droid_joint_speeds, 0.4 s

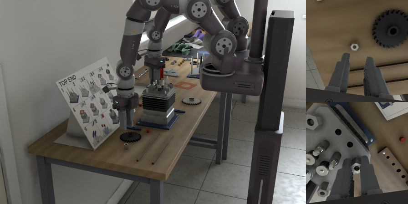R joints -32 29 24 101 1 27 151, 379 10 171, -1 0 -100, 87 -50 -1, 16. L joints 27 37 26 103 -1 14 133, 372 351 103, 0 0 -100, -35 -94 0, 27. Torso joints 842. Base. Camera -159 1514 694, 32 -88 -36, -94 -34 0

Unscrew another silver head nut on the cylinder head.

[0.00, 0.01, -0.01, -0.02, -0.01, 0.02, -0.34, 1.00, -0.05, -0.27, -0.05, 0.15, 0.07, 0.16, -2.07, 0.71, 0.000, 0.000, 0.000, 0.000]
